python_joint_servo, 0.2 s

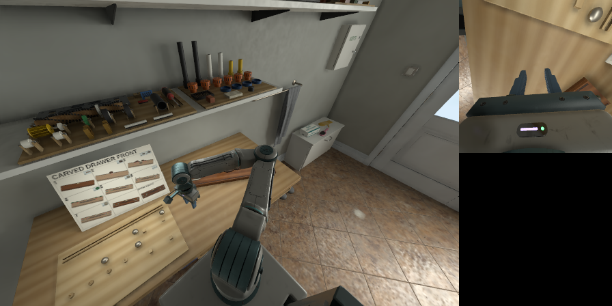R joints 68 88 90 135 -88 89 -38, 408 -30 90, 0 0 -100, 96 27 0, 37. Torso joints 596. Base. Camera -14 94 774, 55 -50 -67, -67 -74 0
arm.servo_j([1.184, 1.535, 1.576, 2.359, -1.541, 1.553, -0.671])
arm.gripper.move(0.037)
torso.move(0.596)
base.move(0.000, 0.000, 0.000)

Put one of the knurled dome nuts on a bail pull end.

arm.servo_j([0.995, 1.520, 1.586, 2.334, -1.522, 1.551, -0.611])
torso.move(0.588)
